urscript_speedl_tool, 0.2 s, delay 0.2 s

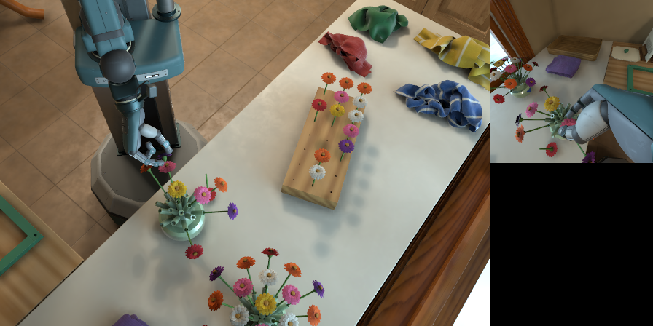R -175 926 551, 67 74 -11, -53 37 -77, 9, tips 15 29 125, 16 64 125, 7 44 75. Base. Camera 1177, 2 87 50, 100 -3 0

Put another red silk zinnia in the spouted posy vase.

speedl(in_tool([0.019, -0.042, 0.050, 0.02, -0.67, -1.19]), a=5)
rq_move(229)
set_thumb([0.000, 0.000, 0.000])
set_index([0.000, 0.000, 0.000])
set_middle([0.000, 0.000, 0.000])
set_base([0.000, 0.000, 0.00])
